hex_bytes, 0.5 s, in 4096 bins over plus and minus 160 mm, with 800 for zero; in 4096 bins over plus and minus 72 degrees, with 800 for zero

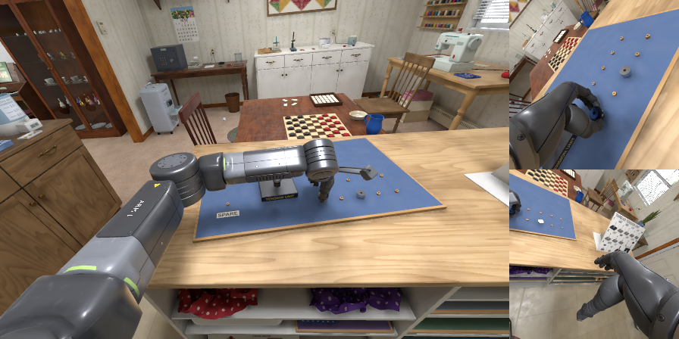R 410 192 66, 0 100 0, 52 0 86, 96, tips 15 -12 123, 21 106 124, 4 106 125, -13 107 122, -28 104 102. L 175 448 450, 0 100 0, -41 0 -91, 24, tips 15 -27 124, 23 -66 125, 7 -67 125, -10 -40 61, -21 -39 55. Base. Head 31 29. Camera 492, -5 60 80, 100 8 0

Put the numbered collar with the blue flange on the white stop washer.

8008008008008008000008008008008008008008008008008008008008008008005CB7EE57A800800800E728008008008008008008008008008027F67D27F87F37E3800800800800800
